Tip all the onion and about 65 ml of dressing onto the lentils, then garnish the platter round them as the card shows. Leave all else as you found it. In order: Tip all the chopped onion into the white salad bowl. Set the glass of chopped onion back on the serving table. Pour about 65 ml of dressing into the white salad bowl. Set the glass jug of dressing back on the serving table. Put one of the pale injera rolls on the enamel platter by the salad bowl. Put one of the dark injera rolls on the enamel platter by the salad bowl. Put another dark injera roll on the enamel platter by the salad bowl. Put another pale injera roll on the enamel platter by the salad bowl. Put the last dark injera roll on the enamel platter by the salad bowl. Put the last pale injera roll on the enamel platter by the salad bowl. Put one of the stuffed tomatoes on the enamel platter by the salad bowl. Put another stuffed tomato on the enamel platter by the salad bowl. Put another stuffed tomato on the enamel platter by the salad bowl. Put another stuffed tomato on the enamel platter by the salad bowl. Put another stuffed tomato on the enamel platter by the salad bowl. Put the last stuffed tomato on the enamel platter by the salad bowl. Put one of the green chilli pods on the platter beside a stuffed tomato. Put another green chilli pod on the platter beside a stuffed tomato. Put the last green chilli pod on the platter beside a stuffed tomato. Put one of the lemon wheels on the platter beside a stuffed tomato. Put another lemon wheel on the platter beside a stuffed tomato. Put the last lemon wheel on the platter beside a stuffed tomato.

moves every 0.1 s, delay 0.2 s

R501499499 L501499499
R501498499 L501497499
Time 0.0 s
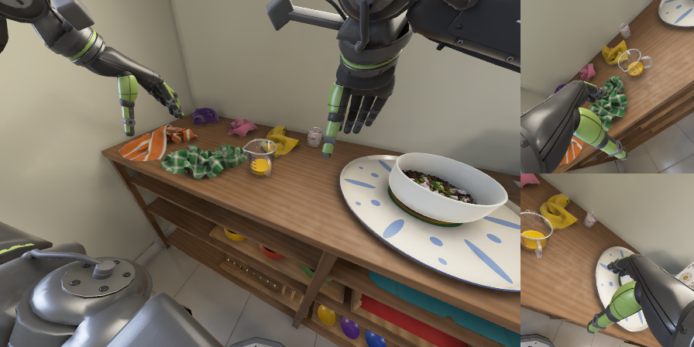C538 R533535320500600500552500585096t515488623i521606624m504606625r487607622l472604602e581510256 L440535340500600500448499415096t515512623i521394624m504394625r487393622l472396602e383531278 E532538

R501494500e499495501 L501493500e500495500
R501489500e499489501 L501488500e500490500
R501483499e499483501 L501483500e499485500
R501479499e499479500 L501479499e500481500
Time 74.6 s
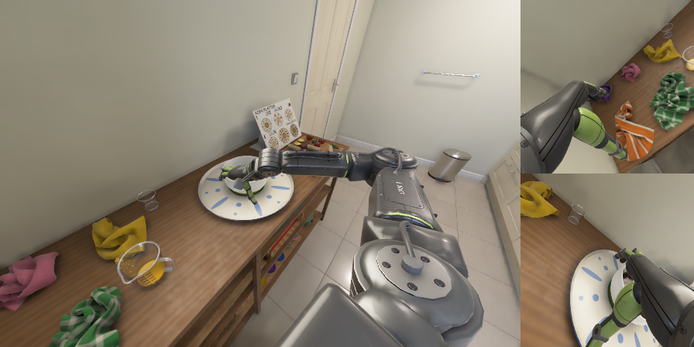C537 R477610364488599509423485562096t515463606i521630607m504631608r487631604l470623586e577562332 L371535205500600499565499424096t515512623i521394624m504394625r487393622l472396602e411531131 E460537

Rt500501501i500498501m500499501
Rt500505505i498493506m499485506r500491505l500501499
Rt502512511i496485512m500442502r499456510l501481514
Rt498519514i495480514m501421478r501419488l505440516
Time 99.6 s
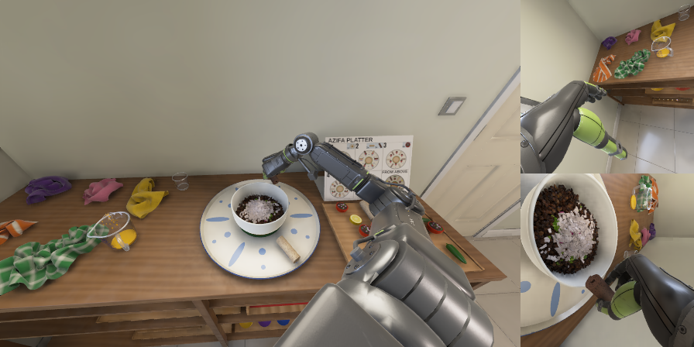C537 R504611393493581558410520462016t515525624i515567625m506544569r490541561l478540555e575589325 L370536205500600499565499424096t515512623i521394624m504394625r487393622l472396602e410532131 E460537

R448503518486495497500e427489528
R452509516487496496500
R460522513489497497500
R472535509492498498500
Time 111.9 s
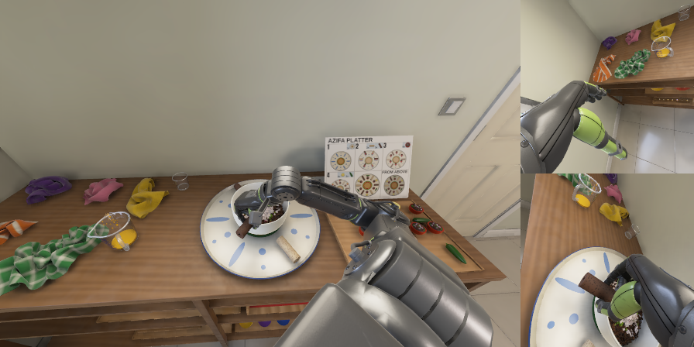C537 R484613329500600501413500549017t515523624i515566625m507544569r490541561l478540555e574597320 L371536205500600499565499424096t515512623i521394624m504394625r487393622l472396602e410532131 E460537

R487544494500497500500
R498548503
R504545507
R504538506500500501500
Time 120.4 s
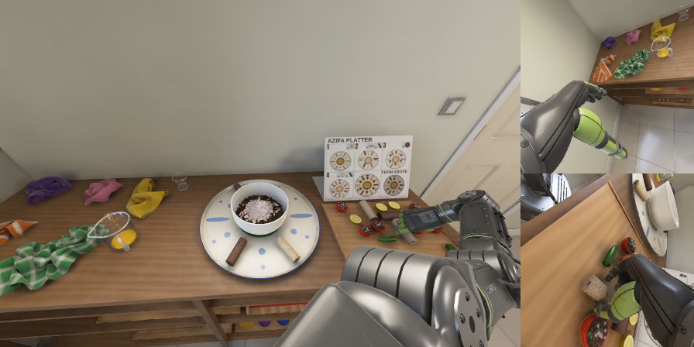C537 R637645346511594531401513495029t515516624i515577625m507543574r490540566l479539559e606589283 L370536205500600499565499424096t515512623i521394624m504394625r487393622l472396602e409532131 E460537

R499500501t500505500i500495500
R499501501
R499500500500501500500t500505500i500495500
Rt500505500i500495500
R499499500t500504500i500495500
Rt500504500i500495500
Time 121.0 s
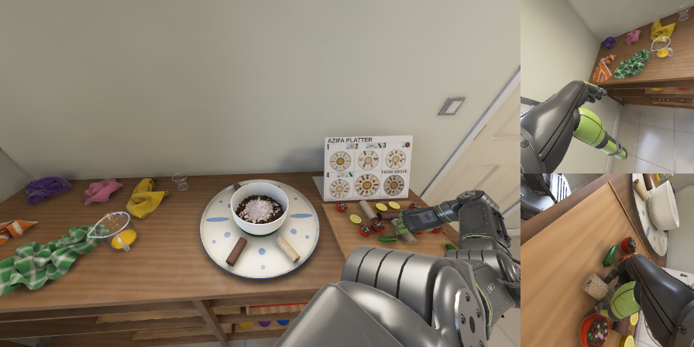C537 R637645345511594531401513496020t515522625i515571625m507543574r490540566l479539559e606590283 L370536205500600499565499424096t515512623i521394624m504394625r487393622l472396602e409532131 E460537

Rt500502499i500498499
R499497501t500504499i500496499m500500498r500500498l500500499
R499489500m500500497r500500497l500500497
R497478501t500505499i500495499m500500497
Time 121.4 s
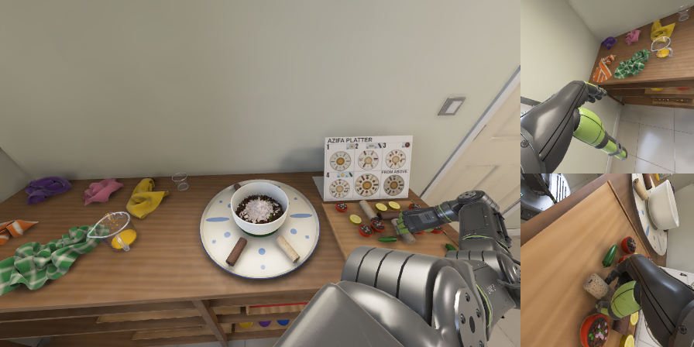C537 R637645346511594531401513496018t515523624i515569625m507543573r490540565l479539559e606590283 L370536205500600499565499424096t515512623i521394624m504394625r487393622l472396602e409532131 E460537

R488468505500501500500m500500497r500500497
R477463511500503500500m500500497r500501498l501501498
R464467517499504500500r500501498e500505492
R456475521499505500500e498507496
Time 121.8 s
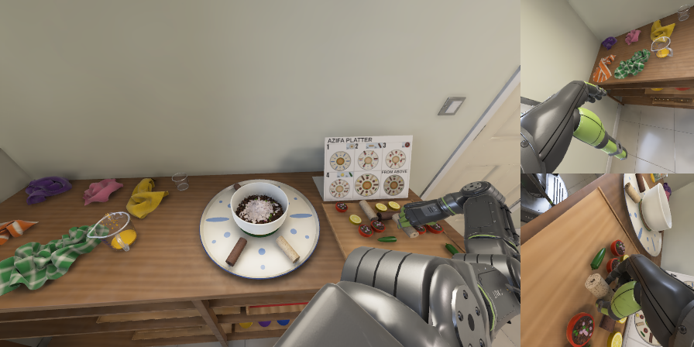C537 R633633348512594531401513498017t515524624i515568625m507544570r490540562l479540556e607589280 L370536205500600499565499424096t515512623i521394624m504394625r487393622l472396602e409532131 E460537

R453480523500506500500
R452481524501506501500
R451484524500506501500
R451487524500507501500
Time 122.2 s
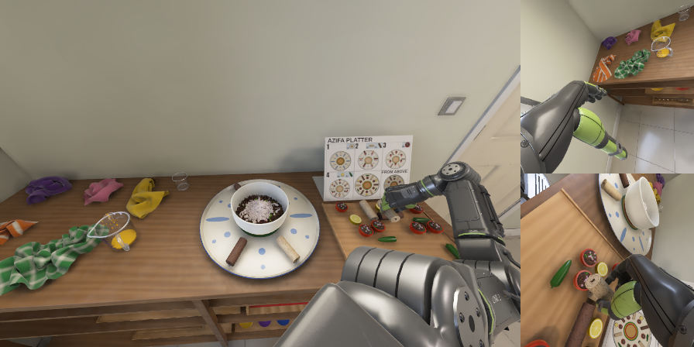C537 R611623358514595529401513507016t515524624i515568625m507543569r490541561l479540555e605593280 L370536205500600499565499424096t515512623i521394624m504394625r487393622l472396602e409532131 E460537

R450490525500507501500
R450493525501506501500
R450495525501506500500
R450496524500507500500
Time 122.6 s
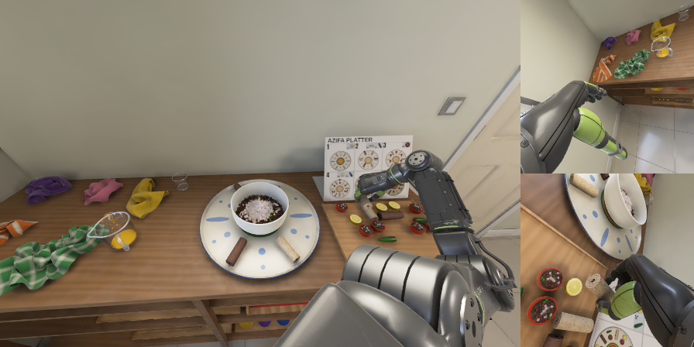C537 R593619367517595528402513516016t515525624i515568625m507543569r490541561l479540555e602595285 L370536205500600499565499424096t515512623i521394624m504394625r487393622l472396602e410532131 E460537

R450497524500507500500e496494520
R450499525500506501500e496491521
R450501525501506501500
R451503525501506501500
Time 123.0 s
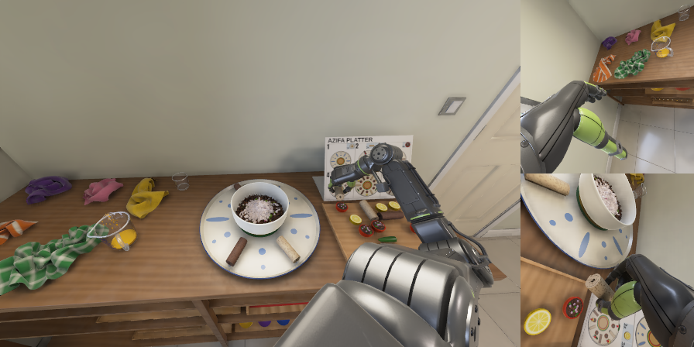C537 R572618378519595526404513525016t515525624i515568625m507543569r490541561l479540555e600592294 L370536205500600499565499424096t515512623i521394624m504394625r487393622l472396602e410532131 E460537

R451505524500507500500
R451507524500507500500
R454509523501506501500
R459511521501505501500
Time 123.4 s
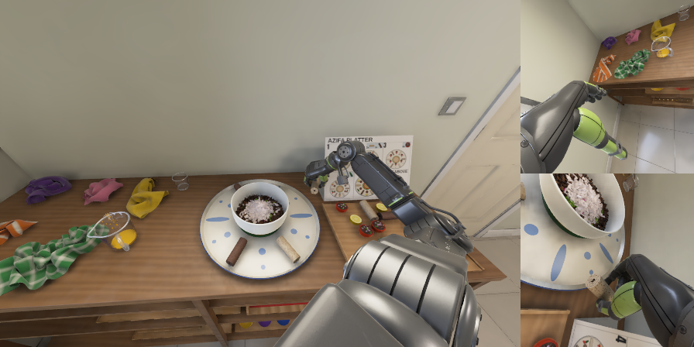C537 R548621389522595523407513535016t515525624i515568625m507543569r490541561l479540555e597586307 L370536205500600499565499424096t515512623i521394624m504394625r487393622l472396602e410532131 E460537

R463513520501505501500
R464515520501506500500
R462517520501505500500
R459520521500505501500
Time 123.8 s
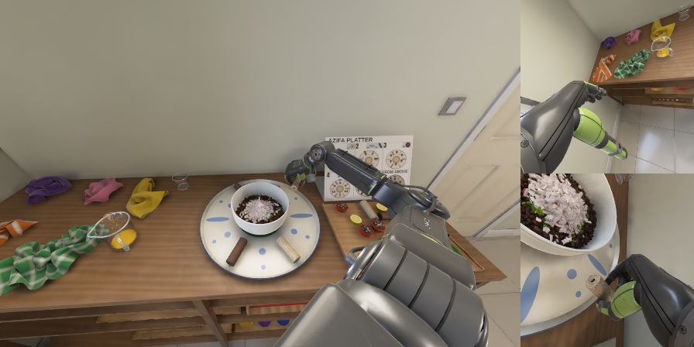C537 R534627396523595522410513542016t515525624i515568625m507543569r490541561l479540555e589582318 L370536205500600499565499424096t515512623i521394624m504394625r487393622l472396602e410532131 E460537

R460523519500505501500
R471527513501504500500
R484528507
R494525503
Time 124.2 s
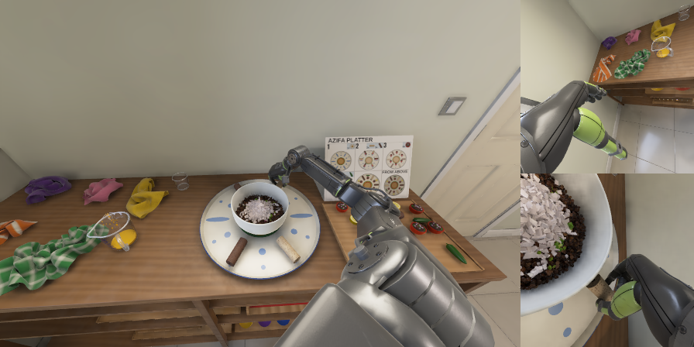C537 R518636404524595520413512548016t515525624i515568625m507543569r490541561l479540555e572593324 L371536205500600499565499424096t515512623i521394624m504394625r487393622l472396602e410532130 E460537

R500519500
R502510499
hold
hold
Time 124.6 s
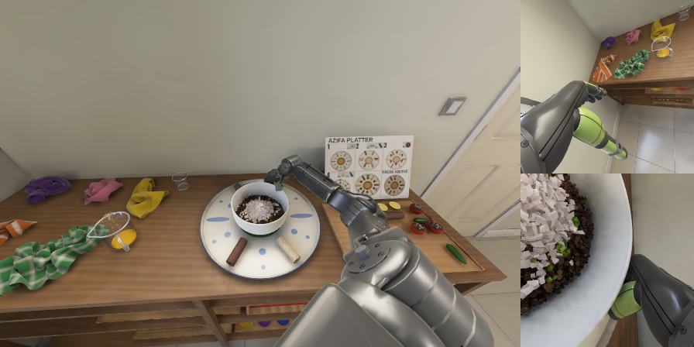C537 R516645405524595521413512548016t515525624i515568625m507543569r490541561l479540555e569596324 L370536205500600499565499424096t515512623i521394624m504394625r487393622l472396602e410532131 E460537

hold
hold
hold
R502499499
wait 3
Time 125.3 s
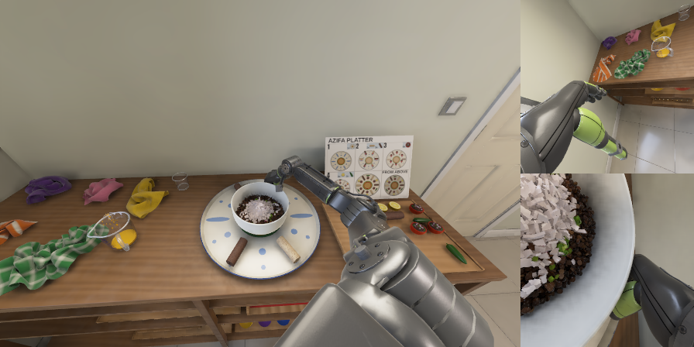C537 R517645405524595521413512548016t515525624i515568625m507543569r490541561l479540555e570596324 L370536205500600499565499424096t515512623i521394624m504394625r487393622l472396602e410532131 E460537

Rt499502500i500497500
Rt500501500i500499500
Rt500498500i500502500
Rt500496500i500504500
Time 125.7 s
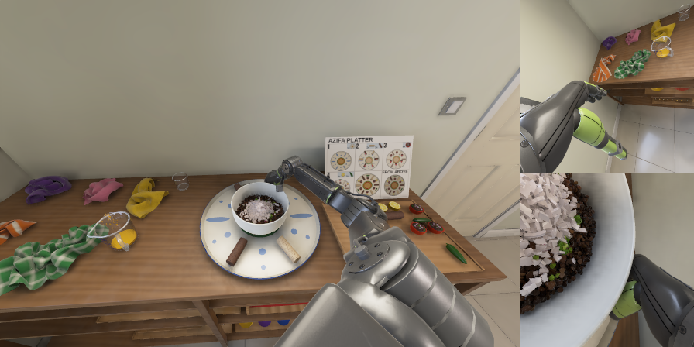C537 R517645405524595521413512548016t515524624i515568625m507543568r490541561l479540555e570596324 L370536205500600499565499424096t515512623i521394624m504394625r487393622l472396602e410532131 E460537

Rt500493500i500507500m500500501r500500501
Rt500489500i500512500m500500502r500500502l500500502
Rt500490500i500510500m500500504r500499503l500499503
Ri500507500m500500504r500500502l500498503
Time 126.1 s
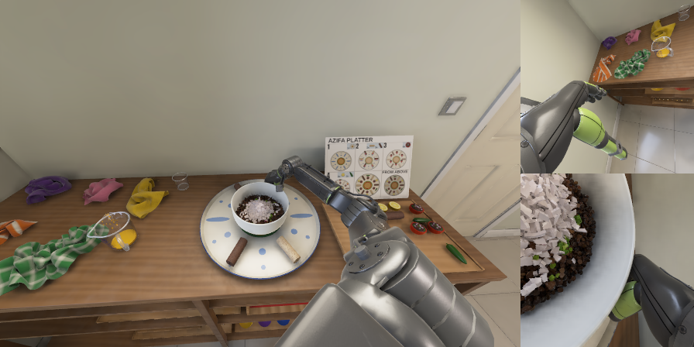C537 R517645405524595521413512548027t515518624i515576625m507543569r490541562l479540555e569596324 L370536205500600499565499424096t515512623i521394624m504394625r487393622l472396602e410532131 E460537

Rr500500502l500499503
Rm499500502r500500502
hold
hold
R500496499
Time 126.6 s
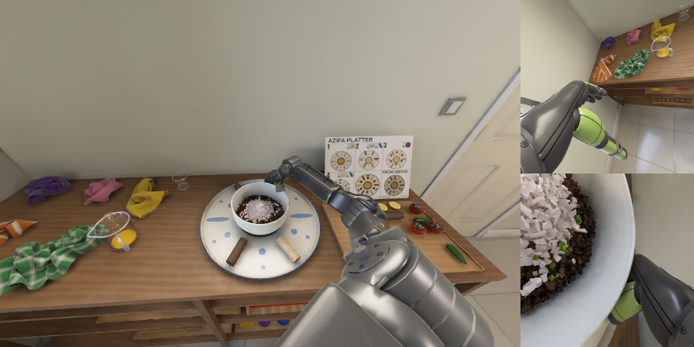C537 R517645405524595521413512548037t515511624i515582625m506543574r490540566l479539559e569596324 L370536205500600499565499424096t515512623i521394624m504394625r487393622l472396602e410532131 E460537

R501487499
R505478498500501500500
R519474494499504502500
R533477489499508503500
R546486485499510504500
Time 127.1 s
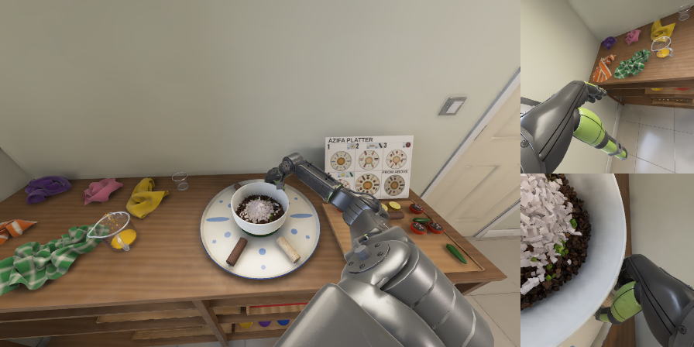C537 R518639404524595520414512549037t515511624i515582625m506543574r490540566l479539560e574593323 L371536205500600499565499424096t515512623i521394624m504394625r487393622l472396602e410532130 E460537

R550494483499511505500e542482476
R550498483499511505500e534494471
R549499484499511504500e527503468
R551499484499512504500e523508466
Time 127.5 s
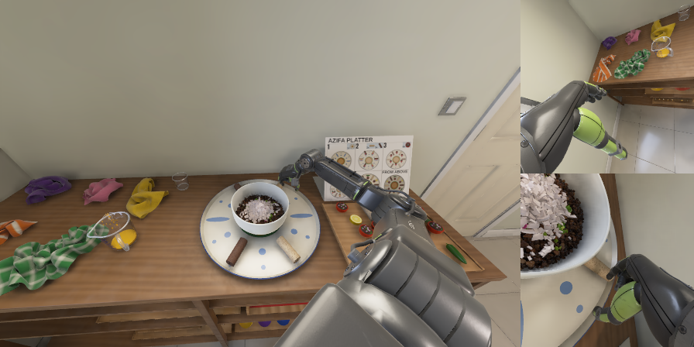C537 R537634398521597516421507561037t515511624i515583625m506543574r490540566l479539560e591587313 L370536205500600499565499424096t515512623i521394624m504394625r487393622l472396602e410532131 E460537

R552499483499512504500
R553499482499512504500
R554499483500512504500
R553500483500512504500
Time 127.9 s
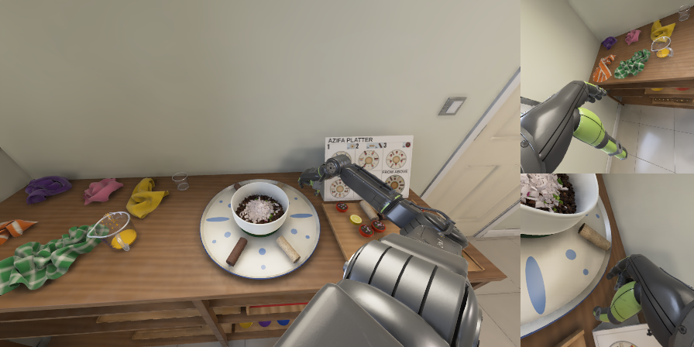C537 R559633391516598512433502574037t515511624i515583625m506543574r490540566l479539560e599591298 L370536205500600499565499424096t515512623i521394624m504394625r487393622l472396602e410532131 E460537

R553500482500512505500
R552499483500512505500
R552500483500512504500
R551500483500512504500
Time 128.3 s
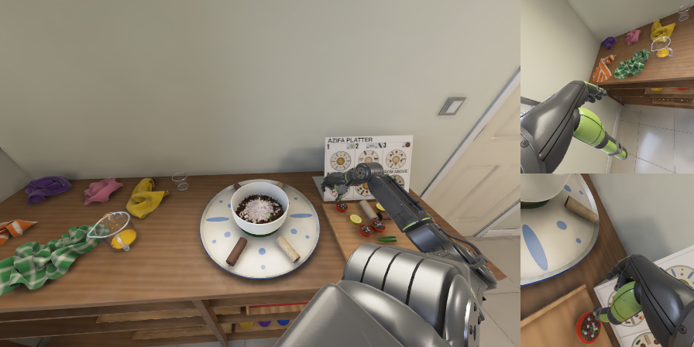C537 R581633384510599511447496585037t515511624i515583625m506543574r490540566l479539560e601597285 L370536205500600499565499424096t515512623i521394624m504394625r487393622l472396602e410532131 E460537

R552499483500512504500
R551499483501512504500
R551499483501511504500
R551499483501511504500
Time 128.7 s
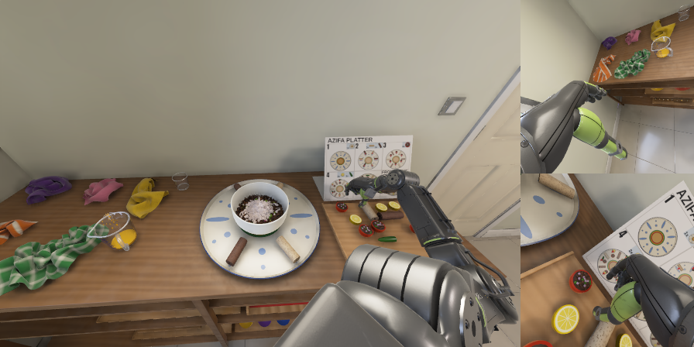C537 R604633376505599510463493593037t515511624i515583625m506543574r490540566l479539560e602599277 L370536205500600499565499424096t515512623i521394624m504394625r487393622l472396602e410532131 E460537

R551499484502512504500
R549499484502512504500
R543500486502510503500
R528506491501507502500
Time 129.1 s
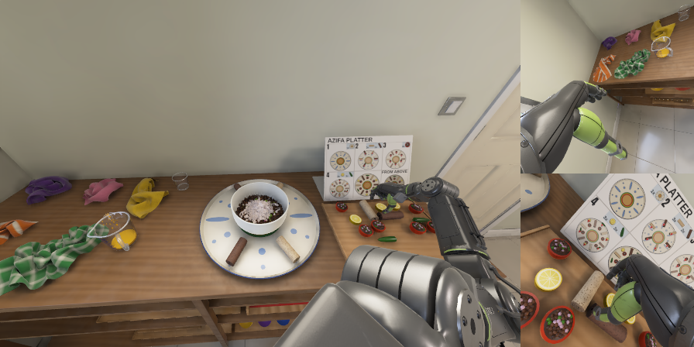C537 R626633369500599512480488597037t515511624i515583625m506543574r490540566l479539560e603599273 L370536205500600499565499424096t515512623i521394624m504394625r487393622l472396602e409532131 E460537

R514510496500504500500
R504507499
R500502500
hold
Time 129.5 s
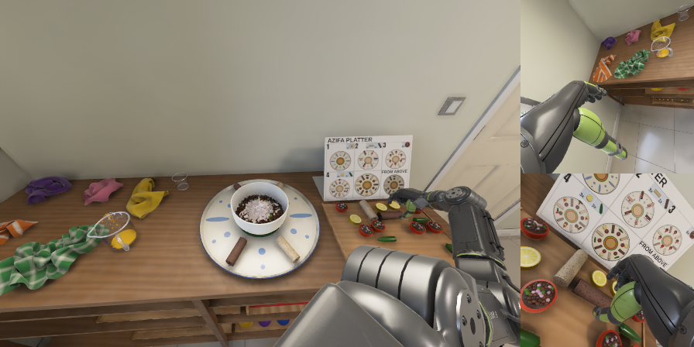C537 R637636365498599513490487599037t515511624i515583625m506543574r490540566l479539560e603599273 L370536205500600499565499424096t515512623i521394624m504394625r487393622l472396602e409532131 E460537

hold
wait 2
R498500501
hold
R498499501
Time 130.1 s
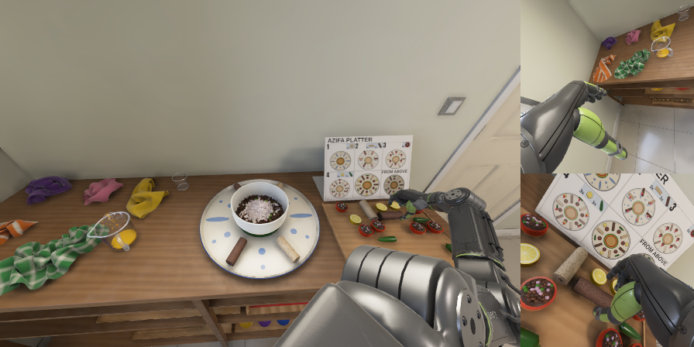C537 R637636365499599513489487599037t515511624i515583625m506543574r490540566l479539560e603599273 L370536205500600499565499424096t515512623i521394624m504394625r487393622l472396602e409532131 E460537

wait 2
Rt500502500i500499500
R499501500500501500500t500503500i500498500
R498503499500502500500t501507500i501493500m501500498r500500498l500500498
R498508499500502500500t500501500i500499500m501500500r500500501l501500500
